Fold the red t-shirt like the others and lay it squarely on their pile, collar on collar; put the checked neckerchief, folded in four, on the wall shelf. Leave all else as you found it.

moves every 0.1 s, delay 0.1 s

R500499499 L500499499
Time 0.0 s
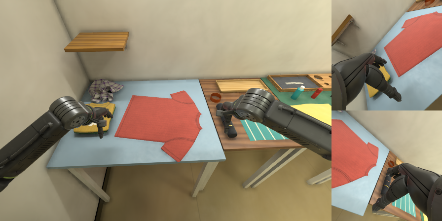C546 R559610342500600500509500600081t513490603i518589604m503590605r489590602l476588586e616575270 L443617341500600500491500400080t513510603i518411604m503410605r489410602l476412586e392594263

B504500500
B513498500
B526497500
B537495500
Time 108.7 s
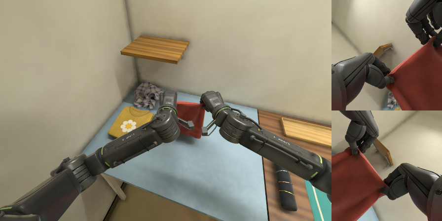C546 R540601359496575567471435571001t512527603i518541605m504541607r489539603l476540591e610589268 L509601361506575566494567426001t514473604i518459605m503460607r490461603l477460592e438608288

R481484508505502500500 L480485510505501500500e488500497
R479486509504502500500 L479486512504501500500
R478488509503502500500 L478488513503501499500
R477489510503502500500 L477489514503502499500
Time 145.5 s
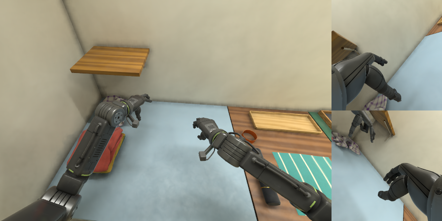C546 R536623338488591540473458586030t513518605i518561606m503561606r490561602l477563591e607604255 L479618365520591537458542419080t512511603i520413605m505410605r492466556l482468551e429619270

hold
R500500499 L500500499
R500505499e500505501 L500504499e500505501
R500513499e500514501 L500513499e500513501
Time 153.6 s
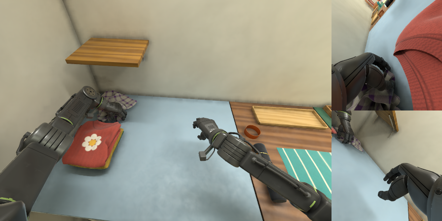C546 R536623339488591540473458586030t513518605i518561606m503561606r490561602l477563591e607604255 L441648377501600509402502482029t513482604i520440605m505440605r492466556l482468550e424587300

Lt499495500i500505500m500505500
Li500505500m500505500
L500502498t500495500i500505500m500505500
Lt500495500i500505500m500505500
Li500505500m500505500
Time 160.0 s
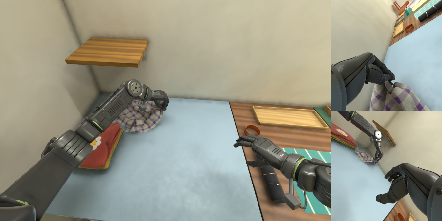C546 R566608305477590537451456575050t513508605i518570606m503571606r490571602l477572591e632546224 L503626376522597511412525460000t511464604i518467602m505456607r492464547l482465542e435594300

R525491470498494500500 L546486486503497493500
R517494480 L546486485503497493500
L545486486503497493500
L544486486503497494500
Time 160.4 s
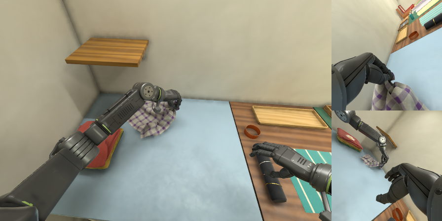C546 R574606297475591534446458573050t513508605i518570606m503571606r490571602l477572591e629541209 L518622373528595515415532458000t511464604i518467602m505456607r492464547l482465542e439596300

R500500498 L542486486503497494500
L541486485503497495500
L539486484503497495500
L538486484503497495500
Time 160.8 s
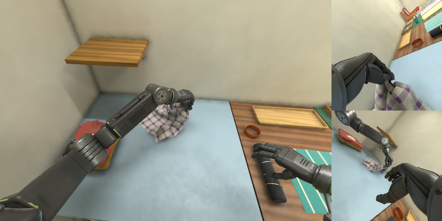C546 R574606296475591533446458573050t513508605i518570606m503571606r490571602l477572591e629541207 L532617368533592518419538456000t511464604i518467602m505456607r492464547l482465542e445598299

L535487485503497495500
L533488485502497495500
L530489486502498496500
L527490486502498496500
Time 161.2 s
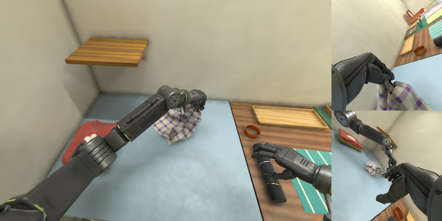C546 R574606296475591534446458573050t513508605i518570606m503571606r490571602l477572591e629541207 L543613364537590522422543455000t511464604i518467602m505456607r492464547l482465542e452599298

L522491488502498497500
L515493491
hold
L502497497501500499500
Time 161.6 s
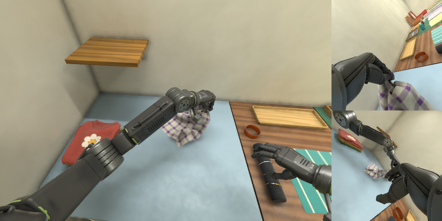C546 R574606296475591534446458573050t513508605i518570606m503571606r490571602l477572591e629541207 L550611361539589524424546454000t511464604i518467602m505456607r492464547l482465542e457600297

hold
L499499499
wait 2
R499498499 L499498499
R499494499e500494501 L499493499e500493501
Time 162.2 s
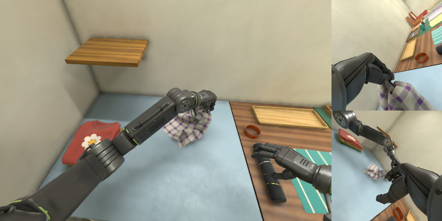C546 R574606296475591534446458573050t513508605i518570606m503571606r490571602l477572591e629541207 L551611361540588525425547454000t511464604i518467602m505456607r492464547l482465542e457601297

R499486499e500486501 L499486499e500485501
R499477499e500478501 L499476499e500477501
R499468499e499471500 L499468499e501472502
R499466499e499469500 L499466499e501470502
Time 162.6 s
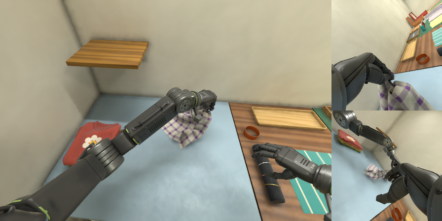C546 R574605296475591534446458573050t513508605i518570606m503571606r490571602l477572591e629540207 L551610361540588525425547454000t511464604i518467602m505456607r492464547l482465542e457600297

R499468499e500470501 L499468499e501471501
R498470499e500472501 L499470499e501471501
R499473499e501474501 L499472499e501472500
R499472499e501474501 L499472499e501472500
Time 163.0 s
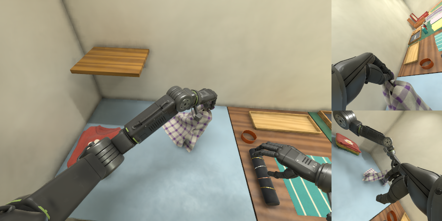C546 R574604296475591534446458573050t513508605i518570606m503571606r490571602l477572591e628539207 L551609361540588525425547454000t511464604i518467602m505456607r492464547l482465542e457600298

R499472499e501473501 L498472499e501472500
R498474499e501475502 L498474499e501472499
R498480499e502480503 L498480499e500476499
hold
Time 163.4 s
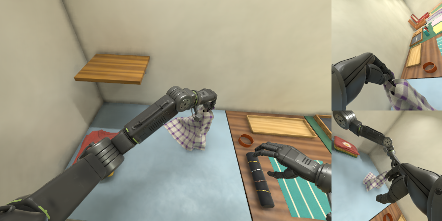C546 R574604296475591534446458573050t513508605i518570606m503571606r490571602l477572591e628539207 L551609361540588525425547454000t511464604i518467602m505456607r492464547l482465542e457600297

hold
hold
L499498499
hold
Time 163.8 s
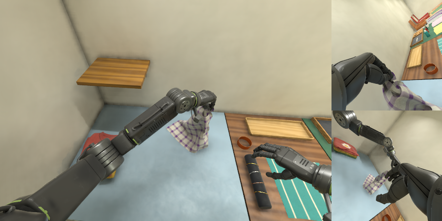C546 R574606296475591534446458573050t513508605i518570606m503571606r490571602l477572591e629541207 L551611361540588525425547454000t511464604i518467602m505456607r492464547l482465542e457600297

hold
R499499499
B496499500
B484496500
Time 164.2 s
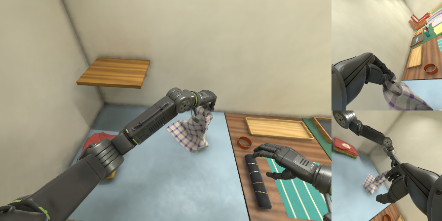C546 R574606296475591534446458573050t513508605i518570606m503571606r490571602l477572591e629541207 L551611361540588525425547454000t511464604i518467602m505456607r492464547l482465542e457600297

L499498497500500500500 B469493500
B460492500
B462492500
B473494500
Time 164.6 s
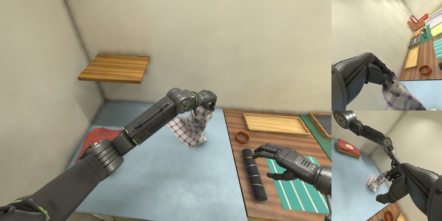C546 R574605295475591533446458573050t513508605i518570606m503571606r490571602l477572591e628540204 L551611359540588525425547454000t511464604i518467602m505456607r492464547l482465542e457601295

hold
hold
hold
hold
